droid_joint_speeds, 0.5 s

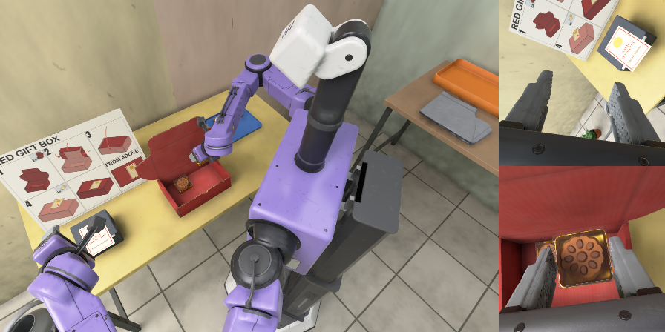R joints 90 36 82 132 6 130 73, 424 -112 181, 54 -26 -80, -44 -90 0, 57. L joints 77 102 116 128 83 55 -89, 493 345 340, 71 -32 -62, -64 6 -76, 61. Torso joints 757. Base. Camera 50 403 940, 20 -57 -80, -92 -39 4

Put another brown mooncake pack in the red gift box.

[-0.41, -0.06, -0.22, -0.38, -0.29, -0.39, 0.28, 0.45, 0.00, 0.00, 0.00, 0.00, 0.00, 0.00, 0.00, 0.35, 0.000, 0.000, 0.000, 0.000]
